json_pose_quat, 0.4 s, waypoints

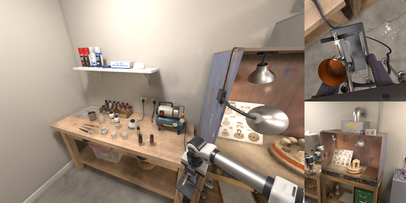R 606 -209 892, 10 -10 -99, -64 -77 1, 47. Base. Head 0 23. Camera 263 0 1453, 92 0 -39, 0 -100 0
{"arm": {"position": [0.606, -0.209, 0.892], "rotation": [0.028, 0.938, -0.338, 0.065], "gripper": 0.047}, "base": [0.000, 0.000, 0.000], "head": [0.001, 0.401]}

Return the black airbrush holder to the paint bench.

{"arm": {"position": [0.665, -0.149, 0.907], "rotation": [0.021, 0.958, -0.276, 0.072], "gripper": 0.037}, "base": [0.000, 0.000, 0.001], "head": [-0.001, 0.408]}
